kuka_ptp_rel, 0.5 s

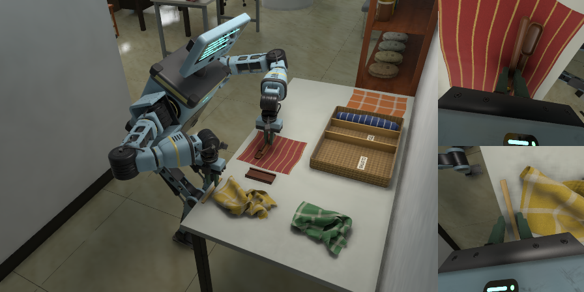R joints 144 78 -108 133 94 -88 -35, 378 -339 842, 0 0 -100, 100 0 0, 26. L joints 136 13 -102 96 101 -80 -7, 486 6 841, 0 0 -100, -100 -5 0, 13. Torso joints 298. Base. Camera 960 -1243 1825, -41 69 -60, 88 47 -7

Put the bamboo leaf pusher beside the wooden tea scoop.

R: PTP_REL {A1 -1.66, A2 -1.04, A3 -0.61, A4 0.41, A5 -1.58, A6 1.69, A7 1.39}
R: GRIP(21.2)
L: PTP_REL {A1 -0.69, A2 -0.18, A3 -0.37, A4 -0.13, A5 -0.67, A6 0.47, A7 0.10}
L: GRIP(9.4)
